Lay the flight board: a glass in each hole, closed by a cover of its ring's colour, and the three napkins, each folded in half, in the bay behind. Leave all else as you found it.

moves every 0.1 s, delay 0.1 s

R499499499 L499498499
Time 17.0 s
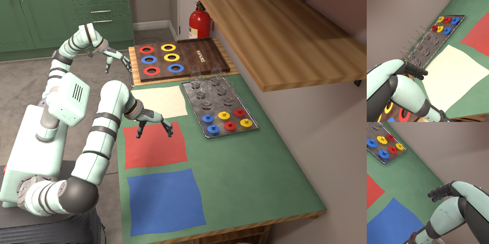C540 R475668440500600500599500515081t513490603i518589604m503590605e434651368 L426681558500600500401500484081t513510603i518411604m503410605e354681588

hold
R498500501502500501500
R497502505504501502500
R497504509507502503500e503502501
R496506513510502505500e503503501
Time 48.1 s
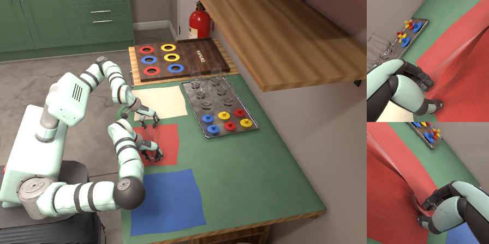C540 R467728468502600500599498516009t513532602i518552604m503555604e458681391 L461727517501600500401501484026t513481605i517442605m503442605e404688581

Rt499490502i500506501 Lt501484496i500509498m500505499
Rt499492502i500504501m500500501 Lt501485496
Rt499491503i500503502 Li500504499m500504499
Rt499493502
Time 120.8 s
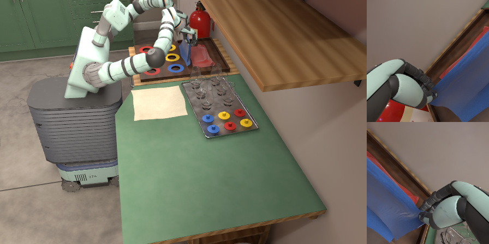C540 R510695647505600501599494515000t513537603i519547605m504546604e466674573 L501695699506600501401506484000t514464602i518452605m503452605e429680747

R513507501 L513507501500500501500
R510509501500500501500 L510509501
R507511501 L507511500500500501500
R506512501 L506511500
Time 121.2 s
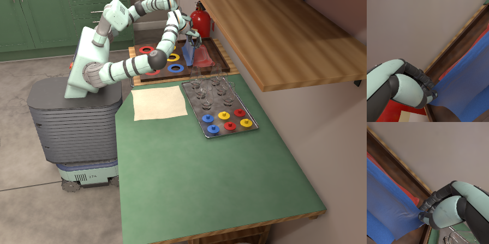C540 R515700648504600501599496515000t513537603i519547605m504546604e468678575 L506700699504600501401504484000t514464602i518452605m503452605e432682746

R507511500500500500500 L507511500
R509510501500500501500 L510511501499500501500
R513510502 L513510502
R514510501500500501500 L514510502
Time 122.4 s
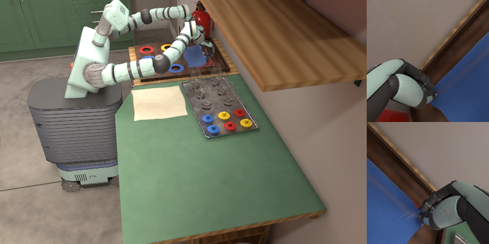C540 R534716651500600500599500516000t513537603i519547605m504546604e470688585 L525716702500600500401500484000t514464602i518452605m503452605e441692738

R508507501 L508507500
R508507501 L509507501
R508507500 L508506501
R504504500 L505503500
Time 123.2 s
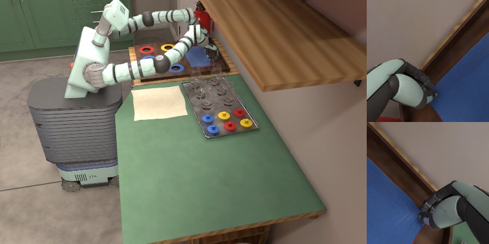C540 R539720651500600500599500516000t513537603i519547605m504546604e470691589 L530720703500600500401500484000t514464602i518452605m503452605e443695735

hold
R494493498 L494493498
R489488497 L488488498
R486485497 L486485498
R485486498 L487486497
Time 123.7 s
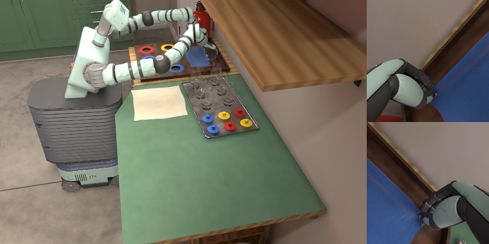C540 R536717651500600500599500516000t513537603i519547605m504546604e470689586 L527717702500600500401500484000t514464602i518452605m503452605e442693737

R487487497 L487487497
R487488497 L487487497
R487487497 L487487498
R486487497 L487487498
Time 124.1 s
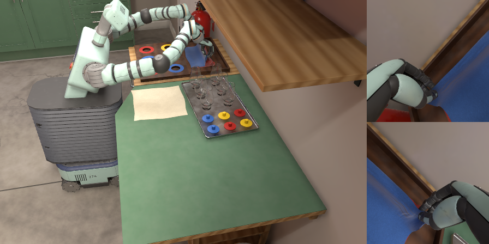C540 R531712650500600500599500516000t513537603i519547605m504546604e470686583 L521712702500600500401500484000t514464602i518452605m503452605e439690740

R486487498 L487487497
R487487497 L487487497
R487488497 L487487497
R487488498 L487488498
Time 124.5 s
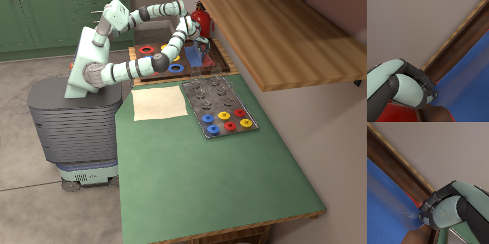C540 R525707649500600500599500516000t513537603i519547605m504546604e469683580 L516707701500600500401500484000t514464602i518452605m503452605e437687742

R488488498 L488488498
R489489498 L489489498
R490490497 L490489498
R490489497 L490489498
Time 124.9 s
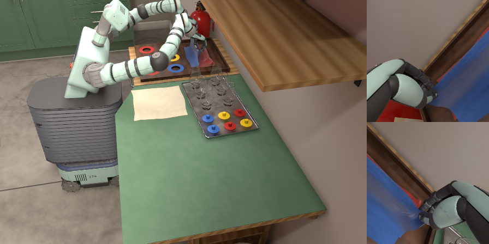C540 R520703649500600500599500516000t513537603i519547605m504546604e469681579 L511703700500600500401500484000t514464602i518452605m503452605e435684743

R490489498 L490489498
R490490498 L490490498
R490493498 L491493498
R491496498 L491496498
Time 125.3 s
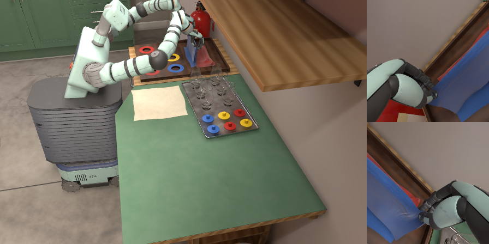C540 R516699648500600500599500516000t513537603i519547605m504546604e468678577 L507699700500600500401500484000t514464602i518452605m503452605e433682744

R491498498 L491498498
R491498498 L491498498
R491498498 L491498498
R491498498 L490498498
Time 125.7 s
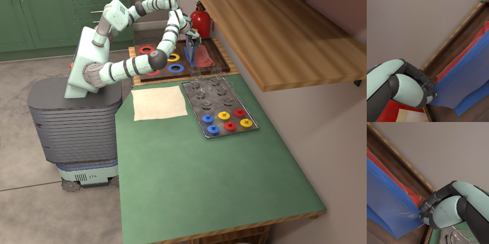C540 R513699648500600500599500516000t513537603i519547605m504546604e467677575 L504699699500600500401500484000t514464602i518452605m503452605e432682746

R490499498 L490498498
R491499497 L492498498
R495498498 L495498499
R498498499
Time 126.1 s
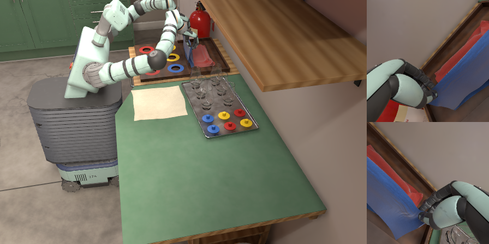C540 R510699647500600500599500516000t513537603i519547605m504546604e467676574 L501699699500600500401500484000t514464602i518452605m503452605e430681747

L499498499
hold
hold
hold
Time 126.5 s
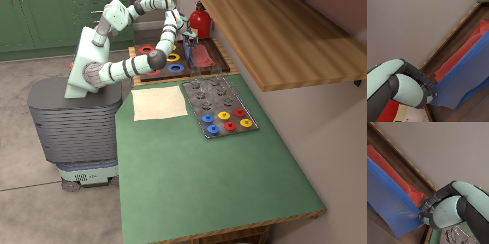C540 R510699647500600500599500516000t513537603i519547605m504546604e467676574 L500699699500600500401500484000t514464602i518452605m503452605e430681747

hold
hold
R500502500 L501502499
R502505500 L502506500
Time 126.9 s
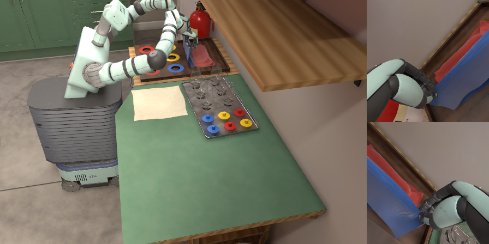C540 R510699647500600500599500516000t513537603i519547605m504546604e467677574 L501699698500600500401500484000t514464602i518452605m503452605e430681747

R504507500 L503507500
R504507500 L504506500
R507506500 L507506501
R510506501 L510506501
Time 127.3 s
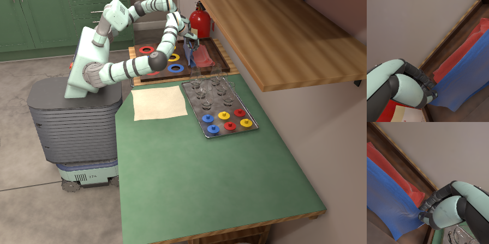C540 R512703648500600500599500516000t513537603i519547605m504546604e468679574 L503703699500600500401500484000t514464602i518452605m503452605e431684747

R511507501 L512506501
R512506501 L512506501
R511506501 L511507501
R510508501 L510507501
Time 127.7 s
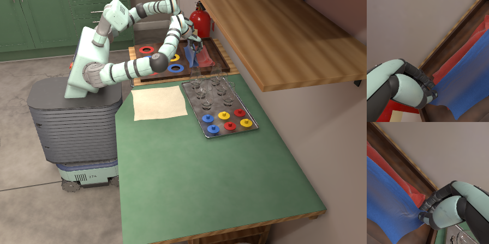C540 R518706648500600500599500516000t513537603i519547605m504546604e469682577 L508706700500600500401500484000t514464602i518452605m503452605e434686745

R510508501 L510507501
R510507501 L511508502
R511508501 L511508501
R511508501 L510507501
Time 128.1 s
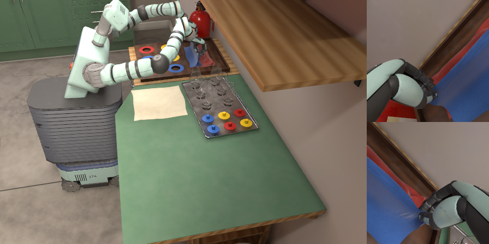C540 R523710649500600500599500516000t513537603i519547605m504546604e470686579 L514710700500600500401500484000t514464602i518452605m503452605e436689743

R509508501 L509508501
R508508500 L509509501
R509509500 L509509501
R509509501 L509508500
